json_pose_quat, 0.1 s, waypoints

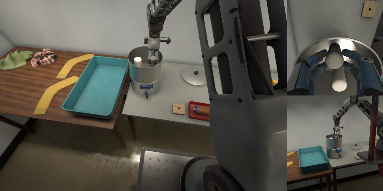R 840 226 252, 0 0 -100, -100 -9 0, 36, tips 18 -26 147, 18 26 146, -18 25 146, -18 -26 147. Base. Camera 228 200 729, 57 8 -82, 13 -99 0
{"arm": {"position": [0.840, 0.226, 0.252], "rotation": [0.002, -0.739, 0.674, 0.002], "gripper": 0.036, "thumb": [0.018, -0.026, 0.147], "index": [0.018, 0.026, 0.146], "middle": [-0.018, 0.025, 0.146], "ring": [-0.018, -0.026, 0.147]}, "base": [0.000, 0.000, 0.000]}

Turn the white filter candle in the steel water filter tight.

{"arm": {"position": [0.840, 0.226, 0.250], "rotation": [0.001, -0.734, 0.679, 0.000], "gripper": 0.029, "thumb": [0.018, -0.022, 0.147], "index": [0.018, 0.022, 0.147], "middle": [-0.018, 0.022, 0.146], "ring": [-0.018, -0.028, 0.146]}}
